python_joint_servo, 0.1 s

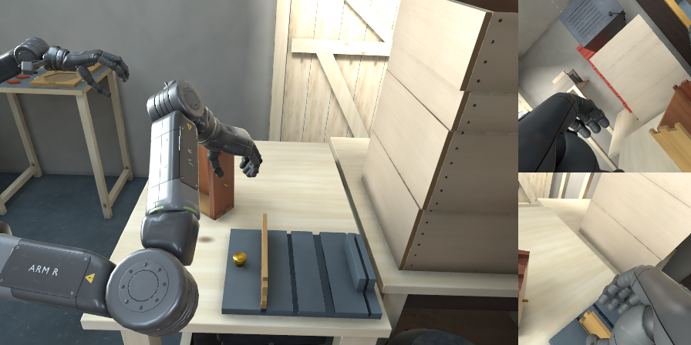R joints 90 57 -58 110 62 -92 66, 525 -271 228, 15 16 -98, 95 -31 9, 39, tips 15 20 124, 21 74 125, 3 74 125, -12 75 122, -28 77 109. L joints 74 73 -46 120 90 -36 6, 488 204 293, 52 -42 -75, -54 51 -67, 56, tips 15 -11 124, 21 -82 125, 4 -82 125, -13 -83 122, -28 -85 109. Torso joints 261. Base. Camera 96 -798 642, 59 61 -53, 73 -68 4
right.servo_j([1.576, 0.998, -1.010, 1.923, 1.089, -1.601, 1.154])
right.gripper.move(0.039)
right.move_thumb(0.015, 0.020, 0.124)
right.move_index(0.021, 0.074, 0.125)
right.move_middle(0.003, 0.074, 0.125)
right.move_ring(-0.012, 0.075, 0.122)
right.move_little(-0.028, 0.077, 0.109)
left.servo_j([1.299, 1.282, -0.800, 2.092, 1.566, -0.633, 0.100])
left.gripper.move(0.056)
left.move_thumb(0.015, -0.011, 0.124)
left.move_index(0.021, -0.082, 0.125)
left.move_middle(0.004, -0.082, 0.125)
left.move_ring(-0.013, -0.083, 0.122)
left.move_little(-0.028, -0.085, 0.109)
torso.move(0.261)
base.move(0.000, 0.000, 0.000)

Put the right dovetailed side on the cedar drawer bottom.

right.servo_j([1.487, 1.155, -0.967, 1.954, 1.104, -1.529, 1.215])
right.gripper.move(0.040)
right.move_middle(0.003, 0.073, 0.125)
left.servo_j([1.297, 1.281, -0.800, 2.090, 1.570, -0.631, 0.095])
left.move_little(-0.027, -0.084, 0.109)
